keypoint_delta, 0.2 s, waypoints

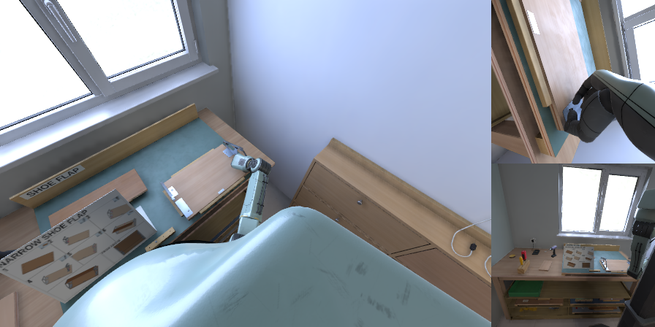R -11 864 574, 19 86 47, -92 -2 40, 6, tips 22 38 129, 24 75 130, 8 52 89, -13 48 79. Base. Head -52 55. Camera 933, 0 82 57, 100 0 0

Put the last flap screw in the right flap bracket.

R500494500504501498496501501t500500500i500500500m500500500r500500500 B500500500
